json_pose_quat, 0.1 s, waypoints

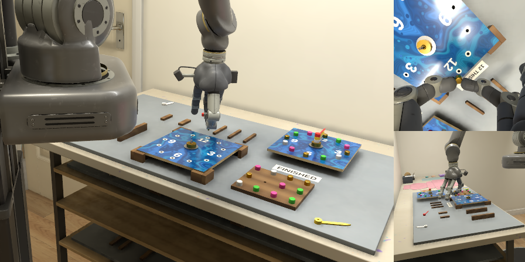R 415 318 77, 0 0 -100, 17 98 0, 6, tips 0 -17 158, 30 111 168, 0 13 160, -30 112 167. Base. Camera 70 -727 487, 27 89 -36, 96 -26 6
{"arm": {"position": [0.415, 0.318, 0.077], "rotation": [0.000, -0.087, -0.996, 0.000], "gripper": 0.006, "thumb": [0.000, -0.017, 0.158], "index": [0.030, 0.111, 0.168], "middle": [0.000, 0.013, 0.160], "ring": [-0.030, 0.112, 0.167]}, "base": [0.000, 0.000, 0.000]}

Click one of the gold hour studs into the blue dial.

{"arm": {"position": [0.414, 0.319, 0.056], "rotation": [0.001, -0.083, -0.997, -0.002], "gripper": 0.000, "thumb": [0.000, -0.015, 0.156], "middle": [0.000, 0.009, 0.158], "ring": [-0.030, 0.111, 0.167]}, "base": [0.001, 0.000, 0.000]}
